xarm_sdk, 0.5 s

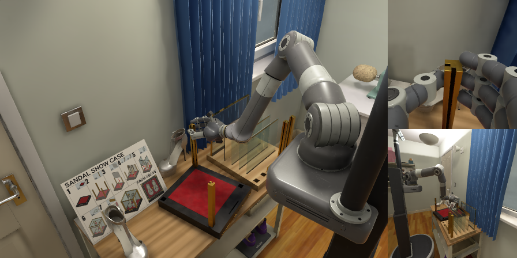R 689 -144 989, 95 4 -31, 5 -100 3, 16, tips 0 -21 176, 30 18 178, 0 18 178, -30 18 178. Base. Camera -90 733 1814, 54 -61 -57, -77 -64 -4
arm.set_servo_cartesian([688.9, -144.5, 989.2, 175.3, -71.9, 7.4])
arm.set_gripper_position(88)
arm.move_thumb(0.0, -20.8, 175.6)
arm.move_index(30.3, 17.5, 177.9)
arm.move_middle(0.0, 18.3, 178.2)
arm.move_ring(-30.3, 18.1, 177.6)
base.move(0.0, 0.0, 0.0)

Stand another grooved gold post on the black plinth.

arm.set_servo_cartesian([688.8, -144.9, 970.6, 175.0, -72.2, 7.7])
arm.set_gripper_position(5)
arm.move_thumb(0.0, 0.6, 166.9)
arm.move_index(30.3, 6.4, 173.7)
arm.move_middle(0.0, 5.5, 174.1)
arm.move_ring(-30.3, 7.8, 173.9)
base.move(0.1, 0.0, 0.0)
